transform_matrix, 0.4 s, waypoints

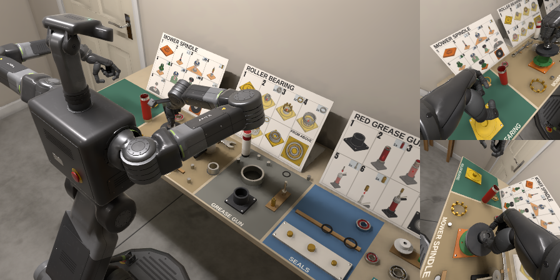R 372 82 154, 0 0 -100, 40 92 0, 5, tips 16 32 124, 16 62 125, 7 44 72, -10 40 64, -21 39 57. L 347 434 200, -11 -33 -94, -94 34 -1, 18, tips 17 -24 106, 17 -70 107, 6 -43 74, -10 -41 66, -21 -39 60. Base. Camera -384 -811 1054, 56 51 -65, 67 -74 0
right matrix: -0.918 0.397 0.003 0.372 0.397 0.918 0.004 0.082 -0.001 0.005 -1.000 0.154; gripper: 0.005; thumb: 0.016 0.032 0.124; index: 0.016 0.062 0.125; middle: 0.007 0.044 0.072; ring: -0.010 0.040 0.064; little: -0.021 0.039 0.057
left matrix: -0.317 -0.942 -0.111 0.347 -0.884 0.335 -0.325 0.434 0.343 -0.005 -0.939 0.200; gripper: 0.018; thumb: 0.017 -0.024 0.106; index: 0.017 -0.070 0.107; middle: 0.006 -0.043 0.074; ring: -0.010 -0.041 0.066; little: -0.021 -0.039 0.060
base: 0.000 0.000 0.000

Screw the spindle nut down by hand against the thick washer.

right matrix: -0.540 0.842 0.003 0.372 0.842 0.540 0.000 0.081 -0.001 0.003 -1.000 0.154; gripper: 0.000; thumb: 0.016 0.043 0.121; index: 0.017 0.051 0.123; middle: 0.007 0.044 0.067; ring: -0.010 0.040 0.059; little: -0.020 0.040 0.054
left matrix: -0.317 -0.942 -0.109 0.346 -0.885 0.335 -0.324 0.433 0.342 -0.006 -0.940 0.201; gripper: 0.017; thumb: 0.017 -0.025 0.106; ring: -0.010 -0.040 0.066
